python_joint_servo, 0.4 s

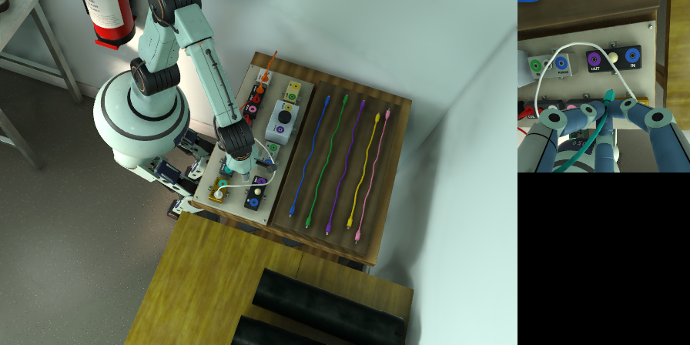R joints 39 1 114 21 59 78, 325 -194 957, 10 16 -98, -60 -78 -19, 0, tips 0 -8 146, 10 7 146, -4 3 145. Torso joints 158. Base. Camera 456 -778 2196, -7 43 -90, 95 31 8
arm.servo_j([0.676, 0.020, 1.987, 0.364, 1.031, 1.357])
arm.gripper.move(0.000)
arm.move_thumb(0.000, -0.008, 0.146)
arm.move_index(0.010, 0.007, 0.146)
arm.move_middle(-0.004, 0.003, 0.145)
torso.move(0.158)
base.move(0.000, 0.000, 0.000)

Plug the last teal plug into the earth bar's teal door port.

arm.servo_j([0.774, 0.038, 2.149, 0.352, 0.963, 1.363])
arm.move_thumb(0.000, -0.003, 0.144)
arm.move_index(0.005, 0.003, 0.143)
arm.move_middle(-0.001, 0.000, 0.142)
